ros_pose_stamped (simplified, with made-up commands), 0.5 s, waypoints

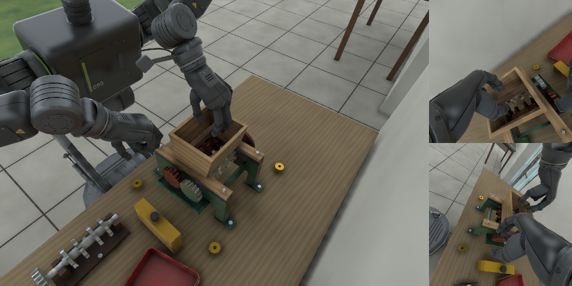R 417 -145 982, 0 -1 -100, 28 96 0, 37, tips 15 21 125, 24 72 125, 6 72 125, -10 40 66, -22 39 60. L 506 -1 1014, 0 -1 -100, -100 0 0, 34, tips 15 -23 124, 24 -71 125, 6 -71 125, -10 -40 66, -21 -39 60. Base. Camera 781 -344 1455, -39 53 -76, 78 62 3
right_pose: {position: {x: 0.4169, y: -0.1449, z: 0.9823}, orientation: {x: 0.142, y: 0.990, z: -0.002, w: 0.002}}
right_gripper: {position: 0.0366}
right_thumb: {thumb_x: 0.0150, thumb_y: 0.0207, thumb_z: 0.1247}
right_index: {index_x: 0.0237, index_y: 0.0722, index_z: 0.1254}
right_middle: {middle_x: 0.0059, middle_y: 0.0723, middle_z: 0.1250}
right_ring: {ring_x: -0.0098, ring_y: 0.0402, ring_z: 0.0662}
right_little: {little_x: -0.0215, little_y: 0.0389, little_z: 0.0599}
left_pose: {position: {x: 0.5061, y: -0.0011, z: 1.0136}, orientation: {x: 0.707, y: -0.707, z: 0.002, w: 0.002}}
left_gripper: {position: 0.0336}
left_thumb: {thumb_x: 0.0152, thumb_y: -0.0227, thumb_z: 0.1240}
left_index: {index_x: 0.0235, index_y: -0.0711, index_z: 0.1252}
left_middle: {middle_x: 0.0065, middle_y: -0.0714, middle_z: 0.1247}
left_ring: {ring_x: -0.0098, ring_y: -0.0398, ring_z: 0.0664}
left_little: {little_x: -0.0212, little_y: -0.0388, little_z: 0.0597}
base: {forward: 0.0000, left: 0.0000, turn_left: 0.000}

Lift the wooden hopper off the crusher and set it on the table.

right_pose: {position: {x: 0.3881, y: -0.1425, z: 0.9818}, orientation: {x: 0.129, y: 0.992, z: -0.001, w: -0.002}}
right_gripper: {position: 0.0369}
right_thumb: {thumb_x: 0.0150, thumb_y: 0.0208, thumb_z: 0.1247}
right_index: {index_x: 0.0236, index_y: 0.0722, index_z: 0.1254}
right_middle: {middle_x: 0.0059, middle_y: 0.0724, middle_z: 0.1249}
right_ring: {ring_x: -0.0099, ring_y: 0.0400, ring_z: 0.0654}
right_little: {little_x: -0.0213, little_y: 0.0388, little_z: 0.0599}
left_pose: {position: {x: 0.5079, y: -0.0016, z: 0.9907}, orientation: {x: 0.711, y: -0.704, z: 0.004, w: 0.000}}
left_gripper: {position: 0.0341}
left_thumb: {thumb_x: 0.0153, thumb_y: -0.0225, thumb_z: 0.1240}
left_middle: {middle_x: 0.0065, middle_y: -0.0715, middle_z: 0.1247}
left_ring: {ring_x: -0.0099, ring_y: -0.0398, ring_z: 0.0662}
left_little: {little_x: -0.0209, little_y: -0.0388, little_z: 0.0597}
